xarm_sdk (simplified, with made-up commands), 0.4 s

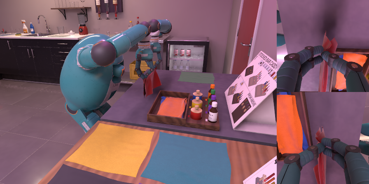R 379 -178 167, 0 0 -100, -100 1 0, 0, tips 0 -5 143, 12 5 144, -12 6 145. L 378 10 168, 0 0 -100, 100 0 0, 0, tips 0 6 143, 12 -7 145, -12 -6 145. Base. Camera 665 -1117 485, -30 87 -38, 95 32 -2
right.set_servo_cartesian([379.2, -177.9, 166.7, -179.8, -0.1, -90.4])
right.set_gripper_position(0)
right.move_thumb(0.0, -4.7, 142.7)
right.move_index(11.5, 5.0, 144.5)
right.move_middle(-11.5, 6.5, 144.9)
left.set_servo_cartesian([377.9, 10.5, 168.4, 179.7, 0.0, 90.1])
left.set_gripper_position(0)
left.move_thumb(0.0, 6.2, 143.0)
left.move_index(11.5, -6.9, 145.1)
left.move_middle(-11.5, -6.1, 145.0)
base.move(0.0, 0.0, 0.0)

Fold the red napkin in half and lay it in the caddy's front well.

right.set_servo_cartesian([378.9, -255.8, 162.5, -179.9, -0.3, -90.5])
right.move_thumb(0.0, 6.3, 136.4)
right.move_index(11.5, -4.0, 140.5)
right.move_middle(-11.5, -4.3, 139.8)
left.set_servo_cartesian([377.8, -69.0, 162.9, 179.7, 0.2, 90.1])
left.move_thumb(0.0, -6.3, 136.7)
left.move_index(11.5, 4.8, 139.9)
left.move_middle(-11.5, 4.4, 140.1)
base.move(0.1, 0.0, 0.0)
